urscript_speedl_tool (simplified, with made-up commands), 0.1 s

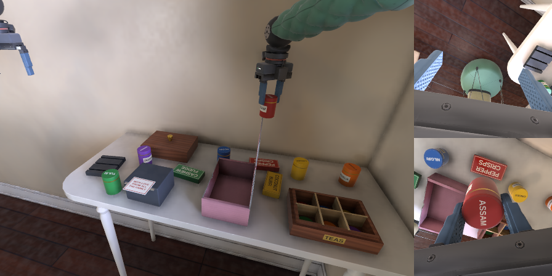R 217 223 695, 0 100 0, 93 0 36, 51. L -684 154 764, 0 100 0, 100 0 1, 110. Base. Camera 505, 1 47 88, 100 -1 0

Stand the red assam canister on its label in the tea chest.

right: speedl(in_tool([-0.221, 0.060, 0.070, 0.01, 0.00, -0.16]), a=5)
right: rq_move(157)
left: speedl(in_tool([0.000, 0.000, 0.000, 0.00, 0.00, 0.00]), a=5)
left: rq_move(0)
set_base([0.000, 0.000, 0.00])
